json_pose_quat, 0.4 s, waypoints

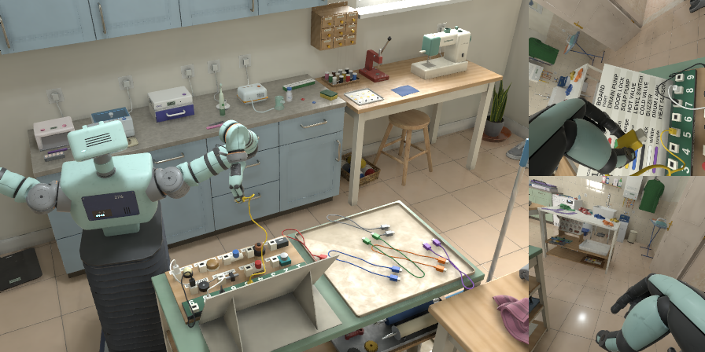R 430 -333 245, 0 50 -86, 100 0 0, 16, tips 12 20 104, 13 59 105, 6 36 62. L 405 451 358, -1 26 -97, -95 31 9, 5, tips 14 -27 104, 15 -52 105, 6 -37 53. Base. Camera 1745 297 1320, -82 14 -55, 18 98 -2
{"right": {"position": [0.430, -0.333, 0.245], "rotation": [0.183, -0.684, -0.682, -0.185], "gripper": 0.016, "thumb": [0.012, 0.020, 0.104], "index": [0.013, 0.059, 0.105], "middle": [0.006, 0.036, 0.062]}, "left": {"position": [0.405, 0.451, 0.358], "rotation": [0.072, -0.579, 0.805, 0.109], "gripper": 0.005, "thumb": [0.014, -0.027, 0.104], "index": [0.015, -0.052, 0.105], "middle": [0.006, -0.037, 0.053]}, "base": [0.000, 0.000, 0.000]}

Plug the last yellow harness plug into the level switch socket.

{"right": {"thumb": [0.013, 0.020, 0.104], "index": [0.012, 0.060, 0.106], "middle": [0.006, 0.037, 0.062]}, "left": {"position": [0.416, 0.401, 0.358], "rotation": [0.144, -0.397, 0.902, 0.087], "gripper": 0.000, "thumb": [0.016, -0.046, 0.097], "index": [0.016, -0.033, 0.098]}}
